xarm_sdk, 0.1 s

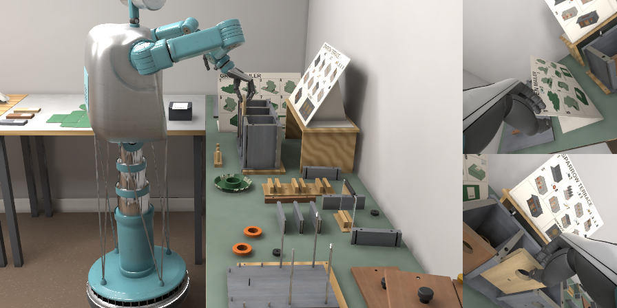R 470 -105 248, 2 -20 -98, 93 -36 9, 6, tips 16 34 125, 25 54 126, 6 56 125. L 459 308 302, 0 0 -100, -100 0 0, 22, tips 15 -28 125, 21 -65 126, 4 -65 126. Base. Camera -278 -2000 788, 32 88 -36, 94 -34 2
right.set_servo_cartesian([470.2, -104.6, 247.7, 174.5, 10.1, 67.9])
right.set_gripper_position(54)
right.move_thumb(15.9, 33.9, 124.6)
right.move_index(24.9, 54.1, 126.2)
right.move_middle(6.5, 55.9, 125.0)
left.set_servo_cartesian([459.0, 308.2, 302.1, -179.9, 0.1, -89.9])
left.set_gripper_position(196)
left.move_thumb(14.8, -28.2, 124.5)
left.move_index(20.6, -65.4, 125.7)
left.move_middle(4.1, -65.1, 125.6)
base.move(0.0, 0.0, 0.0)

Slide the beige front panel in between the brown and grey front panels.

right.set_servo_cartesian([470.2, -104.6, 211.7, 174.5, 10.0, 67.9])
right.set_gripper_position(0)
right.move_thumb(18.0, 62.9, 111.6)
right.move_index(20.3, 39.9, 120.1)
right.move_middle(4.9, 43.8, 119.0)
left.set_servo_cartesian([458.7, 308.3, 302.2, -179.9, 0.1, -89.9])
left.set_gripper_position(192)
left.move_thumb(14.8, -27.5, 124.5)
left.move_index(20.6, -65.0, 125.7)
left.move_middle(4.1, -65.2, 125.5)
base.move(-0.1, 0.2, 0.0)
